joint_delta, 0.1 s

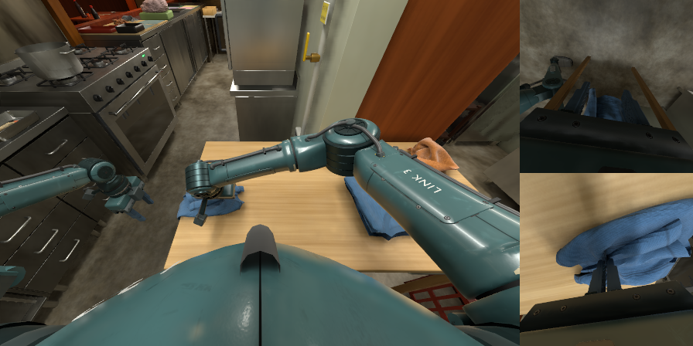R joints 81 -9 -107 83 58 -77 101, 430 126 823, 41 -1 -91, 0 100 -1, 4. L joints 59 70 -86 89 87 -63 -72, 415 408 756, -1 -13 -99, 100 0 -1, 58. Torso joints 380. Base. Head 0 49. Camera 107 0 1305, 66 0 -75, 0 -100 0

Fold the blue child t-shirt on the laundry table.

R500500500499500500500496 L506515519490553484455505 B500500500 E500500
